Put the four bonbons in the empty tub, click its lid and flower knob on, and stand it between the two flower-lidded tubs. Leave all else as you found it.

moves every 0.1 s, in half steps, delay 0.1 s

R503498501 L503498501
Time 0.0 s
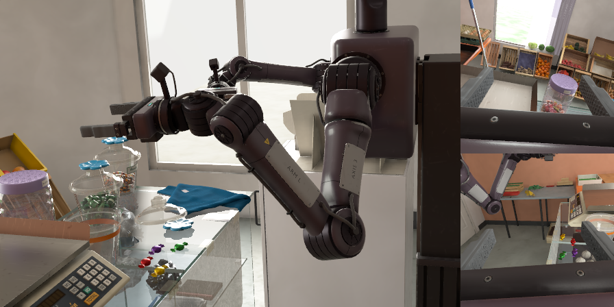C515 R485589685492507401400502508110e572587761 L433568566405507532531487594110e543623543

B500501504
B498502513
B497503526
R504498495 B495505538
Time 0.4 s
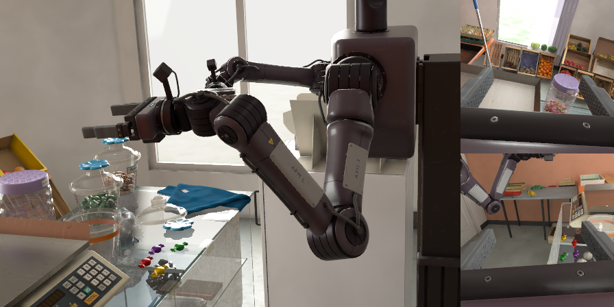C515 R484590681496507400400502504110e567587760 L436568560404507528527487595110e547623540

B494507549
B493508558
B492509566
B491510571
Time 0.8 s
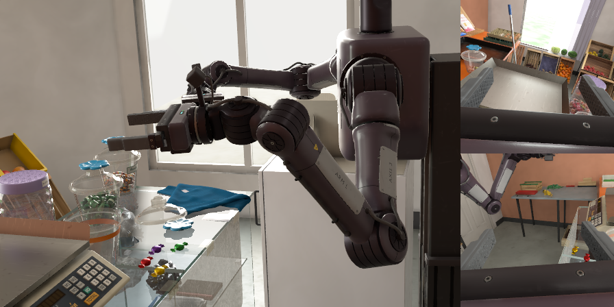C515 R479589656514507401401502487110e548587749 L454568529401507511510487599110e566623529

B491510573
B491509573
B491509571
B491509567
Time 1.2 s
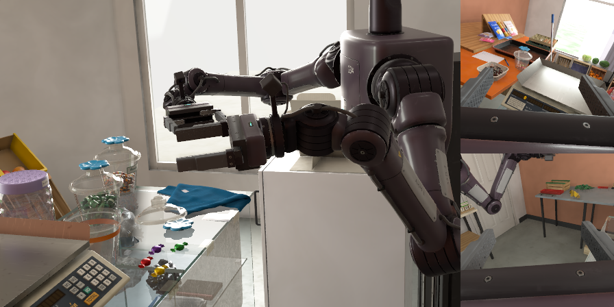C515 R480589625535507407406502465110e526587731 L484568495401507488488487598110e593623521

B492508561
B494507553
B495506542
B496505530
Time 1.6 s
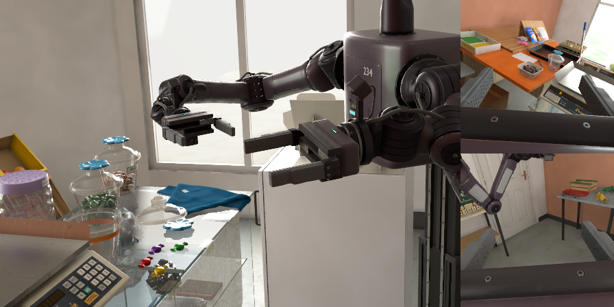C515 R485589602550507414414502450110e512587715 L511568475404507472472487595110e614623519

B498503518
hold
hold
R495506503502506499460 B500500500
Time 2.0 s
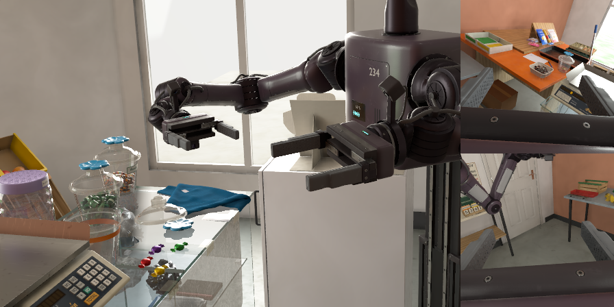C515 R487589598553507416415502447110e510587711 L516568472405507469468487594110e618623519

R490514499506512499460
R485526495512520500460
R479536492514528501500
R475542494515532498500
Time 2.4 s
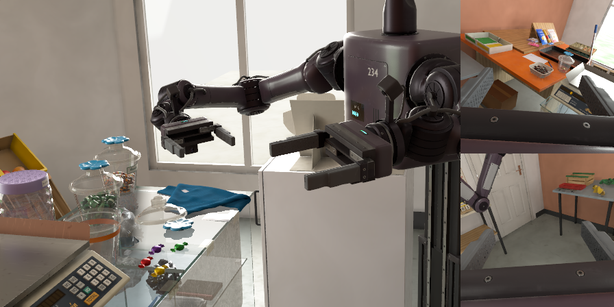C515 R482595597540514409408506460102e513589714 L516568472405507469468487594110e618623519

R475544497515532498460
R475546497515532498462
R477546497516532500500
R479546496516532500500
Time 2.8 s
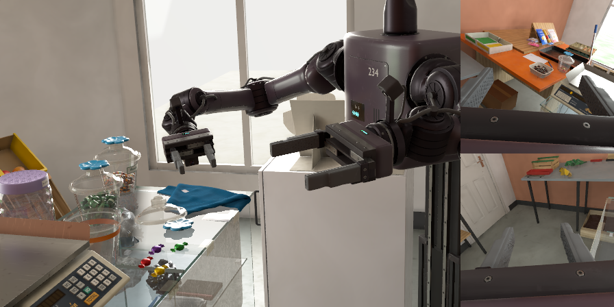C515 R477606596518525405402510485049e518591719 L516568472405507469468487594110e618623519

R477546497515532498500
R478546499515532498500
R478546499516532500500
R477546500516532500500
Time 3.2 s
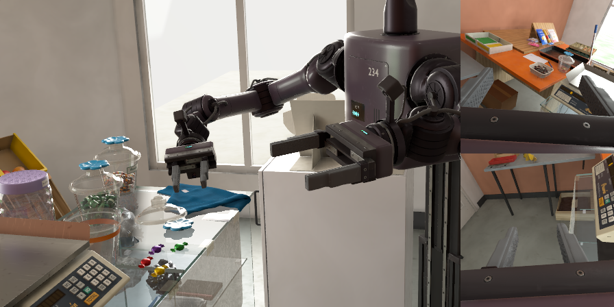C515 R471616595495536407401512510049e521592721 L516568472405507469468487594110e618623519

R477546500515532498500
R479546501515530498500
R478544502516532500500
R479546503516532500500
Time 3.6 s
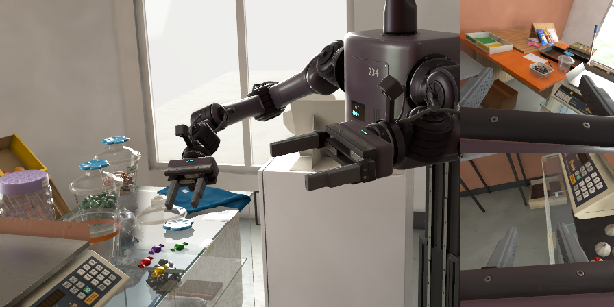C515 R466627595473547416407510535049e522595719 L516568472405507469468487594110e618623519

R480546502516532500500
R479544503515532498500
R479544503517532497500
R477544505518532499500
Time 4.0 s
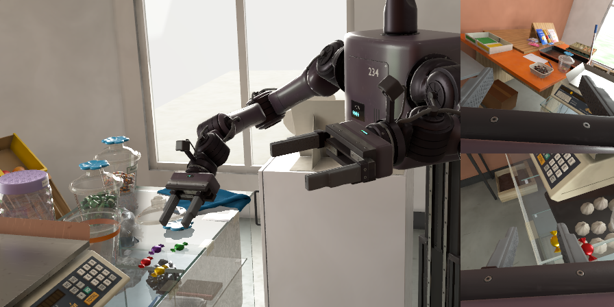C515 R461637595455557431419506558049e520600714 L516568472405507469468487594110e618623519

R479540503516530500500
R483530503512524500500
R490518503507516500500
R495506503
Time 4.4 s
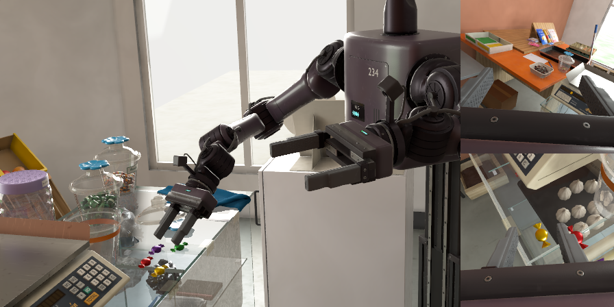C515 R457644595444563446431500572049e519605708 L516568472405507469468487594110e618623519

hold
hold
R502500503
R501502502
R496510498
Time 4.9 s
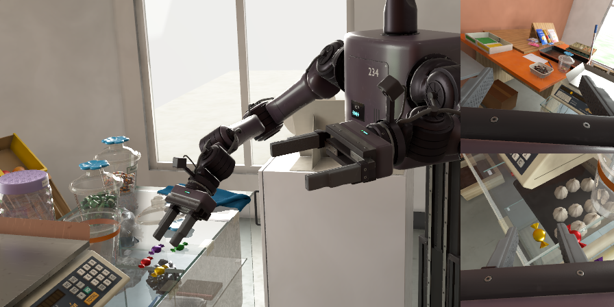C515 R456644595444563446431500572049e519605708 L516568472405507469468487594110e618623519

R490520492
R484534484
R480546482
R486548488
